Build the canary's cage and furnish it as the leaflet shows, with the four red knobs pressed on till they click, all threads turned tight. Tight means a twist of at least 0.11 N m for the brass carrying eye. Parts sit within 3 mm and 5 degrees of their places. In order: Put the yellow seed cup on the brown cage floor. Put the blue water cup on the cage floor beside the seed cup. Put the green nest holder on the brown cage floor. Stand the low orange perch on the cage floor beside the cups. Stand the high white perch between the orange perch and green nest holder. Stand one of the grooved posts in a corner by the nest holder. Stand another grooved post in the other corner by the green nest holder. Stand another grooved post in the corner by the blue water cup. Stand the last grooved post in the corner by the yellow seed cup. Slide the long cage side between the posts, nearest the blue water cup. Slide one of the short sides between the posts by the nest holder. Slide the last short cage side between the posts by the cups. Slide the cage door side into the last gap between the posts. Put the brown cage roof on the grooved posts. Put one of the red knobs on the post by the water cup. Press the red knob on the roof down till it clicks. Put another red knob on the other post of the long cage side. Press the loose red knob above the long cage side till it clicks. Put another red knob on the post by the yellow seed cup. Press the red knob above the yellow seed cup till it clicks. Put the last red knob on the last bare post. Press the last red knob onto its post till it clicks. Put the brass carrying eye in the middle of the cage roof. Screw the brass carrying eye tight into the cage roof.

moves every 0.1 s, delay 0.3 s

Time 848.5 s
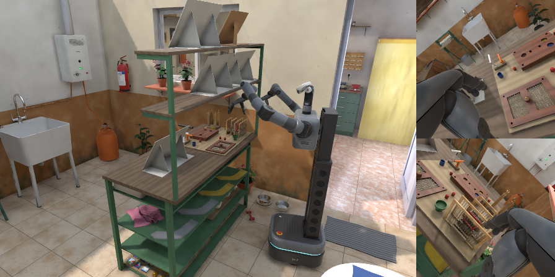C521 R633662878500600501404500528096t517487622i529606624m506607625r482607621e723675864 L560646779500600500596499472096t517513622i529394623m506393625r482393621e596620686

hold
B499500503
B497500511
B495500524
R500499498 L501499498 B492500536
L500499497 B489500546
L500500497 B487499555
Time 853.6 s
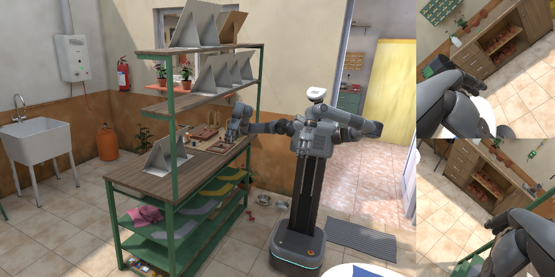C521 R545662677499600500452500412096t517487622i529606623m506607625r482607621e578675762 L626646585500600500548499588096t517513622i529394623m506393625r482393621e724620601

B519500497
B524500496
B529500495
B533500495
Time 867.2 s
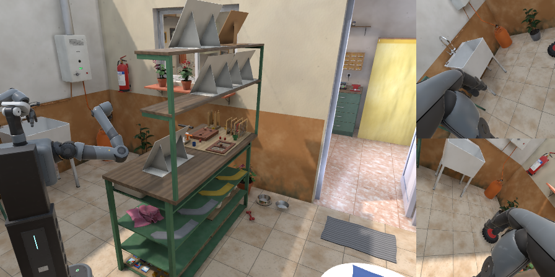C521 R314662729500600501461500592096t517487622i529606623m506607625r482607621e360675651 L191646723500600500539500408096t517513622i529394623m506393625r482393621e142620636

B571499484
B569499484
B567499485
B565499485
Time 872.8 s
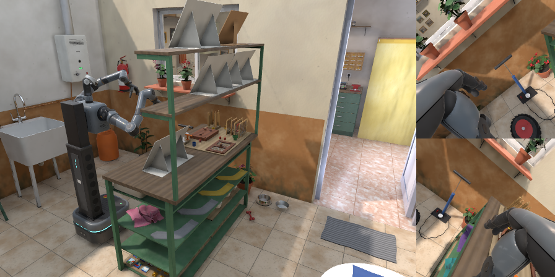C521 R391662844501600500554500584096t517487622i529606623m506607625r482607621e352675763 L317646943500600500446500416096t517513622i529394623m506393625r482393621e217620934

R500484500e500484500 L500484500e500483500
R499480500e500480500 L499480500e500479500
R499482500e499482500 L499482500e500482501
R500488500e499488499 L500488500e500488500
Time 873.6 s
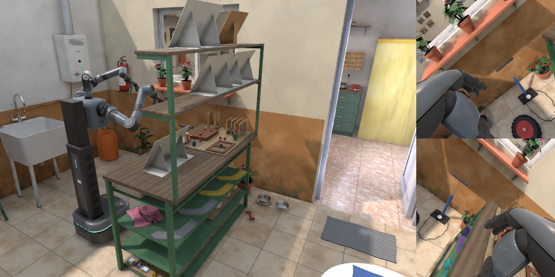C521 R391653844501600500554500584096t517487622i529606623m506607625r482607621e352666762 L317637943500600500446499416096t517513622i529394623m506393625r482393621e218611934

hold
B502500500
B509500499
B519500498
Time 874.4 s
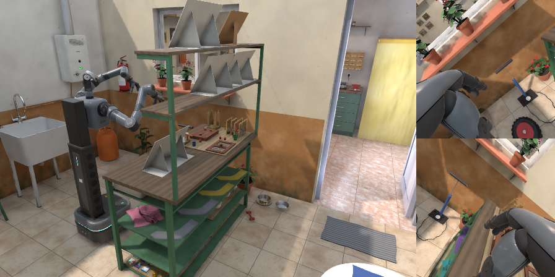C521 R395653847501600500556499583096t517487622i529606623m506607625r482607621e355666767 L323637947500600500444500417096t517513622i529394623m506393625r482393621e224611941

B560501497
B564501495
B565501494
B565501493
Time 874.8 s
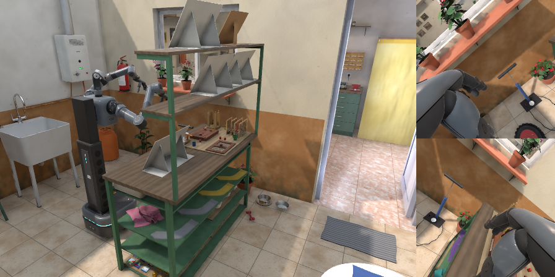C521 R411653869501600500557500582096t517487622i529606623m506607625r482607621e368666786 L339637970500600500444500417096t517513622i529394623m506393625r482393621e238611961

B564500492
B559500492
B553500493
B546500495
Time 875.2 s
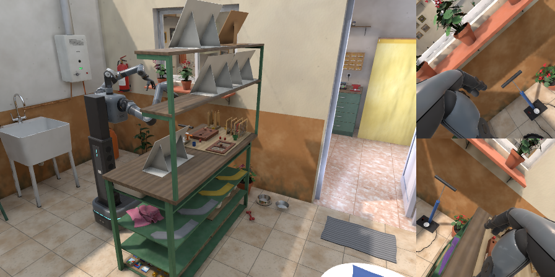C521 R426653888501600500558500582096t517487622i529606623m506607625r482607621e383666807 L356638989500600500442499418096t517513622i529394623m506393625r482393621e257611985

B538500495
B528501497
B518501498
hold
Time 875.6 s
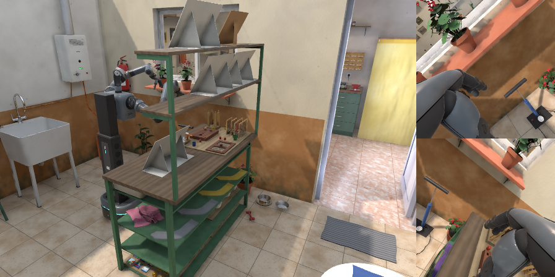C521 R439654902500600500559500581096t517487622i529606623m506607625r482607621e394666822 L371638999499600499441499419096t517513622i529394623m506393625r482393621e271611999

B503501492
B506500482
B512500469
R504502501 L504502502 B517500458
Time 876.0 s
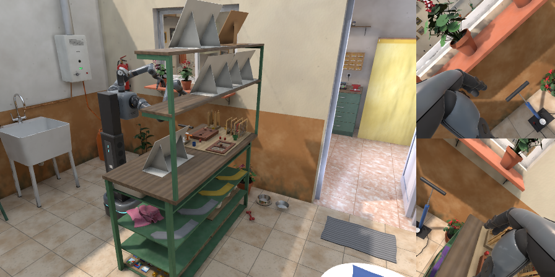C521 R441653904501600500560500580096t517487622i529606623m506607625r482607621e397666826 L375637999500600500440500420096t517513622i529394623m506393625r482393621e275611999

B522500449
L503501501 B526499440
L501499498 B529499432
R499499497 B530498427
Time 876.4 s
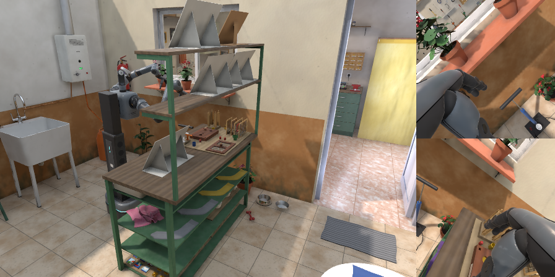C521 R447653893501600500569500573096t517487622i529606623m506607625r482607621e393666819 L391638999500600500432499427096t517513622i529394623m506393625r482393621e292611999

B532498423
B533498421
B533498422
B533498423
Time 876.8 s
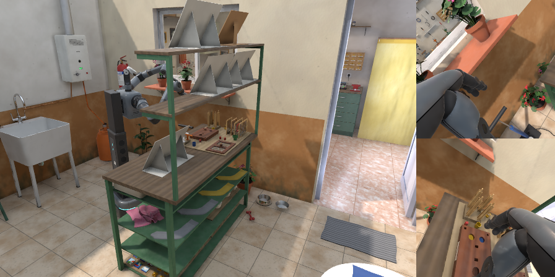C521 R452653865501600500584500554096t517487622i529606623m506607625r482607621e384666808 L426637985500600500416500446096t517513622i529394623m506393625r482393621e327611999

B531498426
B528498432
B526498440
R499500500 B522499450
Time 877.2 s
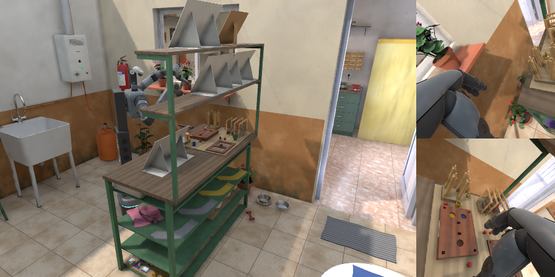C521 R452653843500600500593500536096t517487622i529606623m506607625r482607621e373666799 L450638966499600500407499463096t517513622i529394623m506393625r482393621e365611999

B517499461
R499499502 L498500502 B512499472
L497499502 B507499484
R499498502 L498499502
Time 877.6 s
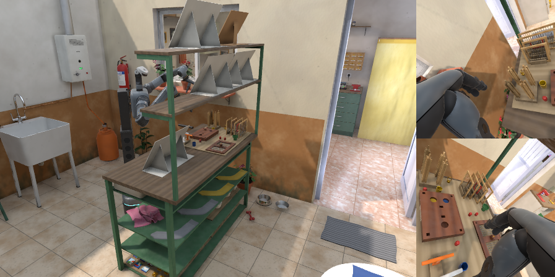C521 R449654823500600500598500520096t517487622i529606623m506607625r482607621e363666795 L468638945499600500402499480096t517513622i529394623m506393625r482393621e390611999

R499499502 L498499502
hold
hold
hold
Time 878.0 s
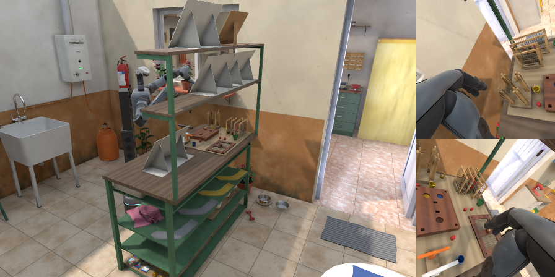C521 R448653822500600500598500518096t517487622i529606623m506607625r482607621e362666794 L469637943499600500402500482096t517513622i529394623m506393625r482393621e395611999

hold
hold
hold
hold
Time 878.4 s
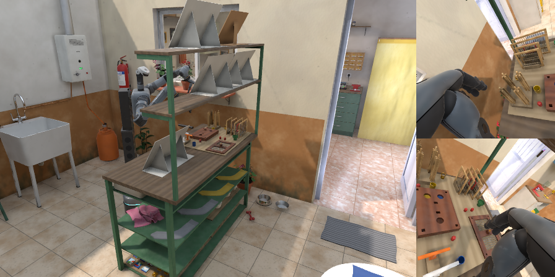C521 R448653822500600499598500518096t517487622i529606623m506607625r482607621e362666794 L469638943499600500402499482096t517513622i529394623m506393625r482393621e394611999

B502500496
B506500487
B511500474
L502501498 B515499463
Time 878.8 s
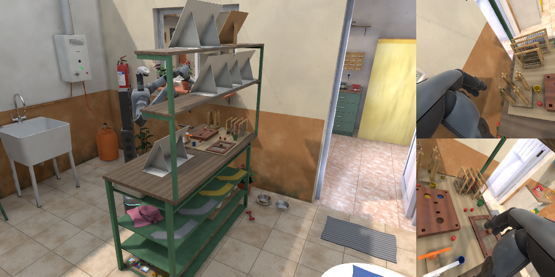C521 R448653821500600499598500518096t517487622i529606623m506607625r482607621e362666794 L469637943500600500402500482096t517513622i529394623m506393625r482393621e395611999

R501501498 B520499454
B524499446
R500501499 L501500499 B527499439
B530498432
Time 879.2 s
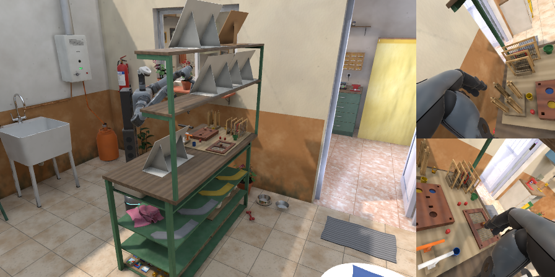C521 R442653807500600499600500505096t517487622i529606623m506607625r482607621e354666792 L479637925500600500400500495096t517513622i529394623m506393625r482393621e411611999

R500500499 L500500499 B532498427
R500500498 B532498426
B533498425
B532498426
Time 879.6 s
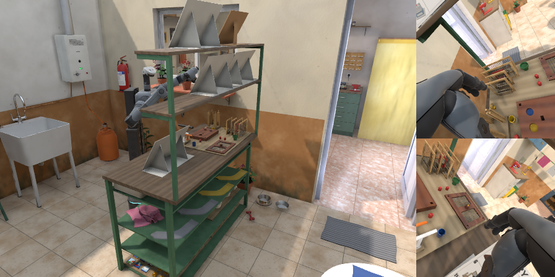C521 R432653789500600499599500486096t517487622i529606623m506607625r482607621e341666790 L490638898499600500401499514096t517513622i529394623m506393625r482393621e441611984

B531498428
B528498434
B525498442
B522499451
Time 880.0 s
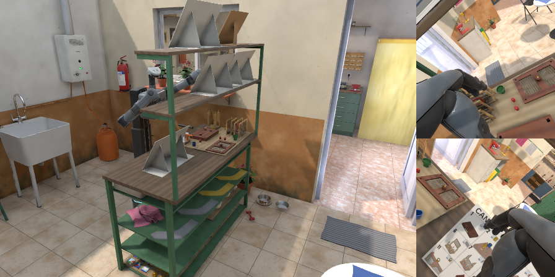C521 R414653769500600499593500464096t517487622i529606623m506607625r482607621e326666791 L496638862499600500407499536096t517513622i529394623m506393625r482393621e467611957

B518499460
R501499502 B513499470
L500499503 B508499480
B503499491
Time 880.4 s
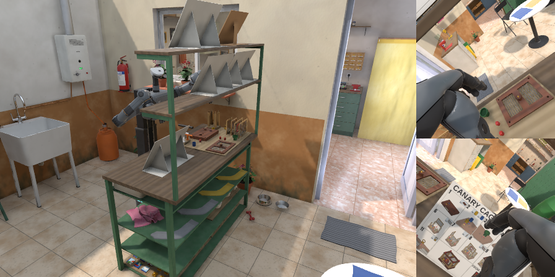C521 R400654758500600500586500450096t517487622i529606623m506607625r482607621e317666794 L495638836500600501413499550096t517513622i529394623m506393625r482393621e482611936

R500499502 L499499503
hold
hold
hold
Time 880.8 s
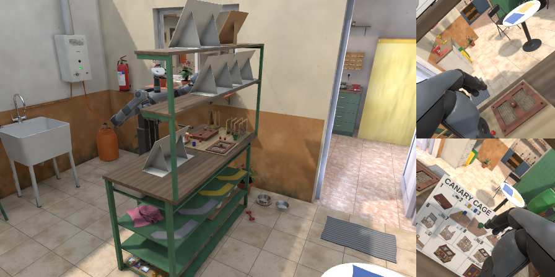C521 R397653756500600500585500447096t517487622i529606623m506607625r482607621e315666794 L494637832500600501415499553096t517513622i529394623m506393625r482393621e485611931

hold
B500500500
Lr501508501
Lr503537497
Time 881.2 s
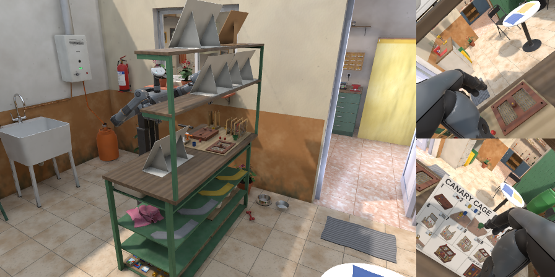C521 R397653756500600499585500447096t517487622i529606623m506607625r482607621e314666794 L494638832500600500415499553096t517513622i529394623m506393625r482393621e485611931

Lr505562472
Lr504555453
Lr502529451
hold
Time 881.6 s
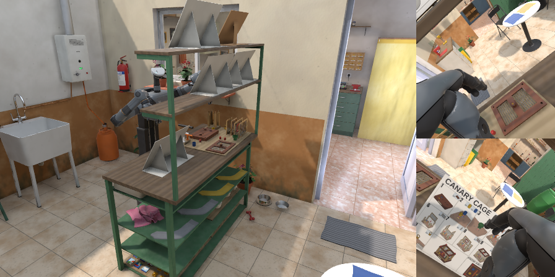C521 R397653757500600499585500447096t517487622i529606623m506607625r482607621e314666794 L494637832500600500415499553096t517513622i529394623m506393625r485431616e485611931

Lr500500490
Lr500500497
hold
Rr501492501
